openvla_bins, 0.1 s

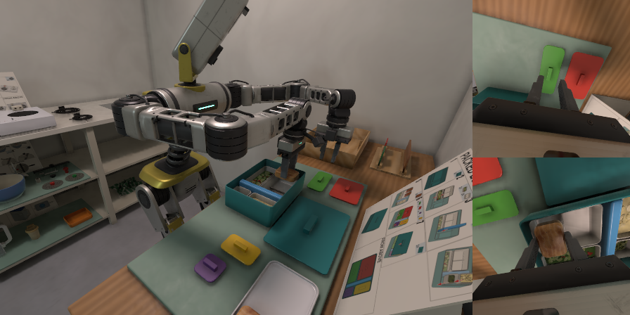R 174 45 732, -4 90 44, -60 33 -73, 52. L 333 -2 793, -4 89 45, 79 30 -53, 30. Base. Camera 449, 4 -90 -44

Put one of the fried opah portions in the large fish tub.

128 134 131 128 128 128 106 128 128 128 128 128 128 69 128 128 128
